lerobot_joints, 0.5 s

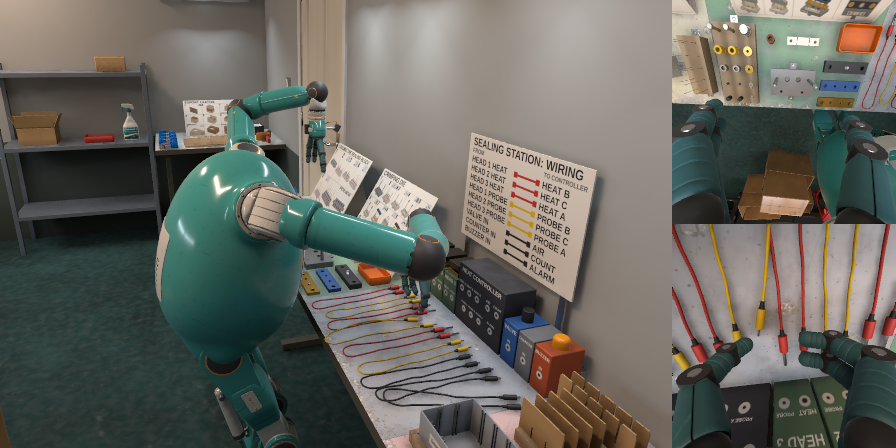R joints 76 53 -68 107 78 -83 -19, 443 -134 55, 2 6 -100, 3 100 6, 49, tips 0 -44 145, 12 22 131, -12 22 131. L joints 94 109 -53 124 -59 103 -46, 299 361 339, 0 0 -100, 0 -100 0, 126, tips 0 75 145, 12 -74 147, -12 -74 147. Torso joints 469. Base. Camera -164 -1268 733, 29 89 -34, 95 -31 1
{"right_j1.pos": 75.6, "right_j2.pos": 53.0, "right_j3.pos": -67.6, "right_j4.pos": 106.7, "right_j5.pos": 78.2, "right_j6.pos": -82.6, "right_j7.pos": -19.3, "right_grip.pos": 39, "right_thumb_x.pos": 0.0, "right_thumb_y.pos": -43.7, "right_thumb_z.pos": 144.8, "right_index_x.pos": 11.5, "right_index_y.pos": 22.2, "right_index_z.pos": 130.7, "right_middle_x.pos": -11.5, "right_middle_y.pos": 22.2, "right_middle_z.pos": 130.7, "left_j1.pos": 93.9, "left_j2.pos": 109.4, "left_j3.pos": -52.9, "left_j4.pos": 123.9, "left_j5.pos": -58.5, "left_j6.pos": 103.0, "left_j7.pos": -46.4, "left_grip.pos": 100, "left_thumb_x.pos": 0.0, "left_thumb_y.pos": 75.1, "left_thumb_z.pos": 145.4, "left_index_x.pos": 11.5, "left_index_y.pos": -74.0, "left_index_z.pos": 146.6, "left_middle_x.pos": -11.5, "left_middle_y.pos": -74.0, "left_middle_z.pos": 146.6, "t1.pos": 469.4, "forward.pos": 0.0, "left.pos": 0.0, "turn_left.pos": 0.0}

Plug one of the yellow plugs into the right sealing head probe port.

{"right_j1.pos": 75.3, "right_j2.pos": 57.8, "right_j3.pos": -69.3, "right_j4.pos": 114.1, "right_j5.pos": 75.9, "right_j6.pos": -84.3, "right_j7.pos": -12.2, "right_grip.pos": 43, "right_thumb_x.pos": 0.0, "right_thumb_y.pos": -53.7, "right_thumb_z.pos": 145.7, "right_index_x.pos": 11.5, "right_index_y.pos": 17.4, "right_index_z.pos": 130.4, "right_middle_x.pos": -11.5, "right_middle_y.pos": 17.4, "right_middle_z.pos": 130.4, "left_j1.pos": 93.9, "left_j2.pos": 109.3, "left_j3.pos": -52.9, "left_j4.pos": 123.9, "left_j5.pos": -58.6, "left_j6.pos": 103.0, "left_j7.pos": -46.4, "left_grip.pos": 100, "left_thumb_x.pos": 0.0, "left_thumb_y.pos": 75.1, "left_thumb_z.pos": 145.4, "left_index_x.pos": 11.5, "left_index_y.pos": -74.0, "left_index_z.pos": 146.6, "left_middle_x.pos": -11.5, "left_middle_y.pos": -74.0, "left_middle_z.pos": 146.6, "t1.pos": 469.6, "forward.pos": -0.1, "left.pos": -0.2, "turn_left.pos": 0.0}
